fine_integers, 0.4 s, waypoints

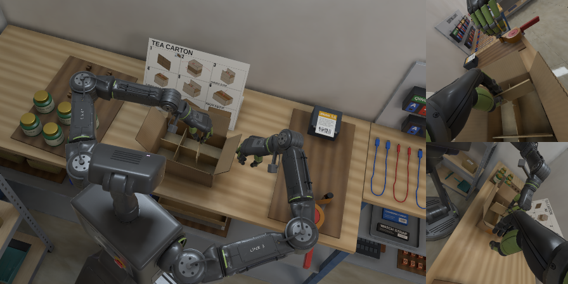R 473 -93 245, -1 0 -100, -32 95 0, 18, tips 15 30 125, 21 63 125, 4 63 125, -12 64 121, -28 66 109. L 461 114 179, -1 -8 -100, -60 80 -6, 0, tips 15 -38 124, 24 -50 125, 6 -52 125, -10 -43 56, -22 -42 51. Base. Camera -219 -421 1582, 43 30 -85, 66 -75 7
47277,-9284,24468,5108,-30939,-14,1784,1480,3036,12473,2115,6299,12539,388,6339,12490,-1218,6436,12143,-2805,6629,10945,46083,11350,17880,9831,-29451,1135,0,1474,-3756,12359,2377,-5025,12539,593,-5188,12473,-990,-4253,5582,-2185,-4179,5082,0,0,0

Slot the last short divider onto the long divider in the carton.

47236,-9261,24505,5109,-30941,-14,1787,1468,3026,12454,2113,6292,12549,390,6355,12497,-1219,6480,12140,-2791,6700,10941,46083,11350,15080,7211,-30180,1114,0,1614,-4909,11961,2191,-4379,12286,609,-4746,12234,-1000,-4274,5555,-2148,-4179,5081,12,-5,-2
